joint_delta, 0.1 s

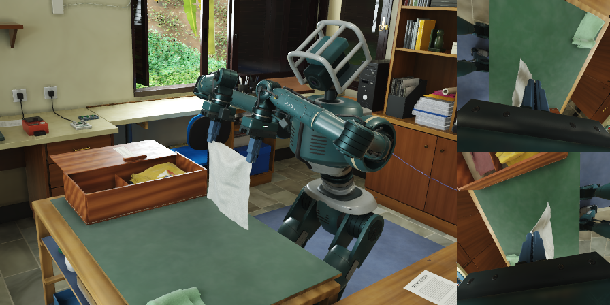R joints 111 42 -80 112 99 -100 -19, 425 -145 310, 27 1 -96, -96 -1 -27, 2. L joints 109 28 -79 107 98 -102 -9, 422 71 307, 25 0 -97, 97 1 25, 2. Torso joints 349. Base. Camera 1230 1089 764, -55 -77 -32, -82 57 3

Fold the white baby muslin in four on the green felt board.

R498525504506499494481498 L501472499483496502511498 B500500500
